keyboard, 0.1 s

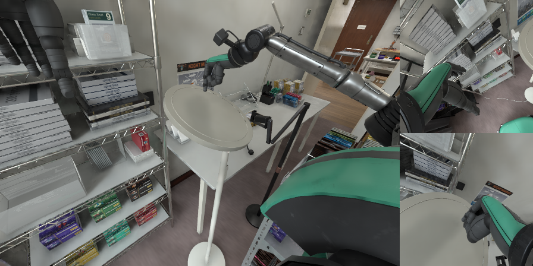R 31 200 560, -28 96 5, -47 -19 86, 0, tips 21 44 80, 17 48 124, 6 44 74, -10 40 66, -22 39 60. L -204 84 255, 0 100 0, 66 0 -76, 96, tips 15 12 123, 21 -106 124, 4 -106 125, -13 -107 122, -28 -104 102. Camera 1375, 3 57 82, 100 -5 0

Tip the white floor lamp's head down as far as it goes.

R> a3 f6 w1
